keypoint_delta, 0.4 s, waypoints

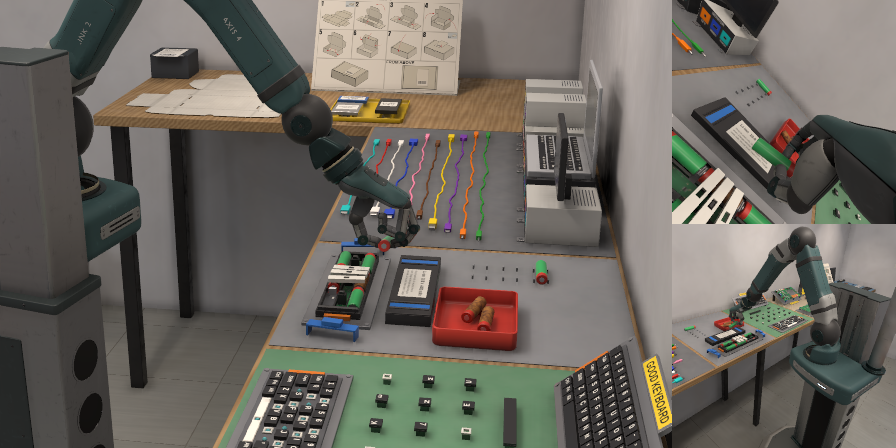R 75 594 1489, 2 100 -7, 99 -3 -13, 4, tips 19 33 106, 18 60 108, 6 44 63. Base. Camera 681, 0 35 94, 100 0 0

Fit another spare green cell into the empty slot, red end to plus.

R419510469501499485492499485t502521486i505478484m500500501 B500500500
